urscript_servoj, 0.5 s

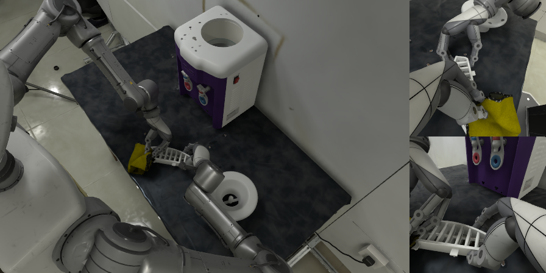R joints 33 48 -77 115 14 -31 86, 481 -27 28, -21 53 -82, 93 36 0, 40, tips 14 21 134, 25 79 136, 7 76 135, -11 72 131. L joints 82 46 -113 117 102 -26 24, 409 69 61, -67 0 -74, -44 80 40, 6, tips 15 -32 136, 26 -53 135, 4 -54 137, -11 -51 131. Torso joints 753. Base. Camera 100 -424 1088, 41 32 -85, 64 -77 1
servoj([0.5777, 0.8357, -1.3451, 2.0146, 0.2483, -0.5438, 1.5087]) # right
rq_move(156) # right
set_thumb([0.014, 0.021, 0.134]) # right
set_index([0.025, 0.079, 0.136]) # right
set_middle([0.007, 0.076, 0.135]) # right
set_ring([-0.011, 0.072, 0.131]) # right
servoj([1.4250, 0.8032, -1.9701, 2.0400, 1.7877, -0.4491, 0.4212]) # left
rq_move(241) # left
set_thumb([0.015, -0.032, 0.136]) # left
set_index([0.026, -0.053, 0.135]) # left
set_middle([0.004, -0.054, 0.137]) # left
set_ring([-0.011, -0.051, 0.131]) # left
set_torso([0.753])
set_base([0.000, 0.000, 0.0000])

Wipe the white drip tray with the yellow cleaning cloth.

servoj([0.5802, 0.8368, -1.3462, 2.0148, 0.2513, -0.5427, 1.5078]) # right
rq_move(193) # right
set_thumb([0.011, 0.040, 0.130]) # right
set_index([0.024, 0.067, 0.133]) # right
set_middle([0.007, 0.070, 0.133]) # right
set_ring([-0.011, 0.069, 0.131]) # right
servoj([1.4178, 0.8275, -1.9866, 2.0617, 1.7663, -0.4405, 0.4218]) # left
rq_move(255) # left
set_thumb([0.021, -0.076, 0.117]) # left
set_index([0.019, -0.032, 0.125]) # left
set_middle([0.005, -0.040, 0.129]) # left
set_ring([-0.011, -0.051, 0.132]) # left
set_base([0.000, 0.000, 0.0002])
